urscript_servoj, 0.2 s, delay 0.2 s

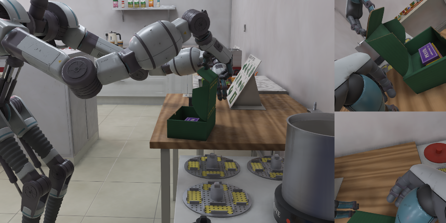R joints 92 15 -38 71 61 -83 56, 912 44 318, -27 64 -72, 93 -1 -36, 52, tips 21 22 153, 30 94 155, 6 95 154. L joints 81 30 -27 60 88 -78 -71, 912 253 165, 18 -24 -95, -24 93 -28, 16, tips 22 -39 154, 30 -76 154, 6 -76 154. Torso joints 429. Base. Camera 1109 -1326 492, -27 93 -25, 96 28 -1
servoj([1.6095, 0.2539, -0.6643, 1.2342, 1.0570, -1.4414, 0.9771]) # right
rq_move(144) # right
set_thumb([0.021, 0.022, 0.153]) # right
set_index([0.030, 0.094, 0.155]) # right
set_middle([0.006, 0.095, 0.154]) # right
servoj([1.4070, 0.5246, -0.4702, 1.0556, 1.5300, -1.3605, -1.2331]) # left
rq_move(220) # left
set_thumb([0.022, -0.039, 0.154]) # left
set_index([0.030, -0.076, 0.154]) # left
set_middle([0.006, -0.076, 0.154]) # left
set_torso([0.429])
set_base([0.000, 0.000, 0.0000])

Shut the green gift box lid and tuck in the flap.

servoj([1.5210, 0.2995, -0.6626, 1.3957, 1.0441, -1.4674, 1.0554]) # right
rq_move(143) # right
servoj([1.5065, 0.3643, -0.5326, 0.8224, 1.5039, -1.4022, -1.4405]) # left
set_thumb([0.022, -0.040, 0.154]) # left
set_base([0.000, 0.000, -0.0001])
